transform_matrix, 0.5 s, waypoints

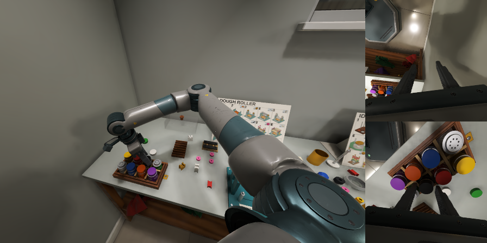R 555 -133 84, -3 -25 -97, 100 -9 0, 54. L 435 407 269, 23 -13 -96, 50 87 0, 58. Base. Head -36 36. Camera 126 -49 609, 65 -48 -59, -59 -81 0
right matrix: 0.084 0.996 -0.025 0.555 0.964 -0.087 -0.253 -0.133 -0.254 -0.003 -0.967 0.084; gripper: 0.054
left matrix: -0.835 0.500 0.229 0.435 0.483 0.866 -0.129 0.407 -0.263 0.003 -0.965 0.269; gripper: 0.058
base: 0.000 0.000 0.000
head: -0.627 0.627

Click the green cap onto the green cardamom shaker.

right matrix: 0.083 0.996 -0.029 0.570 0.966 -0.087 -0.243 -0.138 -0.245 -0.007 -0.970 0.111
left matrix: -0.835 0.500 0.229 0.436 0.483 0.866 -0.128 0.407 -0.263 0.004 -0.965 0.269
head: -0.624 0.627
